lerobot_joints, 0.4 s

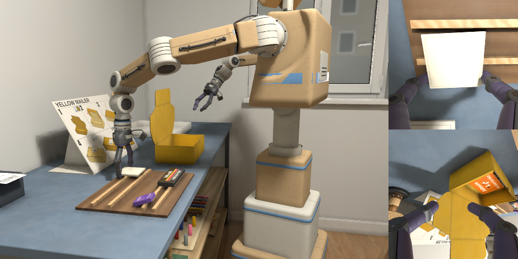R joints 83 47 -91 103 -43 -1 -10, 470 -141 190, 31 59 -74, -89 46 0, 44, tips 0 -30 146, 0 30 147. L joints 80 33 -110 48 -64 10 39, 466 412 28, 0 0 -100, -34 94 0, 75, tips 0 49 147, 0 -42 147. Torso joints 558. Base. Camera -266 1194 362, 49 -85 -18, -87 -50 -1
{"right_j1.pos": 82.6, "right_j2.pos": 46.6, "right_j3.pos": -90.6, "right_j4.pos": 103.2, "right_j5.pos": -43.3, "right_j6.pos": -1.0, "right_j7.pos": -9.5, "right_grip.pos": 35, "right_thumb_x.pos": 0.0, "right_thumb_y.pos": -30.5, "right_thumb_z.pos": 145.8, "right_index_x.pos": 0.0, "right_index_y.pos": 29.7, "right_index_z.pos": 146.6, "left_j1.pos": 79.9, "left_j2.pos": 33.1, "left_j3.pos": -110.3, "left_j4.pos": 48.1, "left_j5.pos": -64.1, "left_j6.pos": 9.9, "left_j7.pos": 38.6, "left_grip.pos": 59, "left_thumb_x.pos": 0.0, "left_thumb_y.pos": 48.7, "left_thumb_z.pos": 146.6, "left_index_x.pos": 0.0, "left_index_y.pos": -42.5, "left_index_z.pos": 146.9, "t1.pos": 558.2, "forward.pos": 0.0, "left.pos": 0.0, "turn_left.pos": 0.0}

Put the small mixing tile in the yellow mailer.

{"right_j1.pos": 82.6, "right_j2.pos": 46.6, "right_j3.pos": -90.6, "right_j4.pos": 103.2, "right_j5.pos": -43.3, "right_j6.pos": -1.0, "right_j7.pos": -9.5, "right_grip.pos": 35, "right_thumb_x.pos": 0.0, "right_thumb_y.pos": -30.7, "right_thumb_z.pos": 145.9, "right_index_x.pos": 0.0, "right_index_y.pos": 30.2, "right_index_z.pos": 146.1, "left_j1.pos": 83.1, "left_j2.pos": 35.7, "left_j3.pos": -109.1, "left_j4.pos": 53.7, "left_j5.pos": -67.2, "left_j6.pos": 8.4, "left_j7.pos": 39.0, "left_grip.pos": 47, "left_thumb_x.pos": 0.0, "left_thumb_y.pos": 23.7, "left_thumb_z.pos": 142.6, "left_index_x.pos": 0.0, "left_index_y.pos": -12.5, "left_index_z.pos": 139.9, "t1.pos": 558.2, "forward.pos": 0.0, "left.pos": 0.0, "turn_left.pos": 0.0}
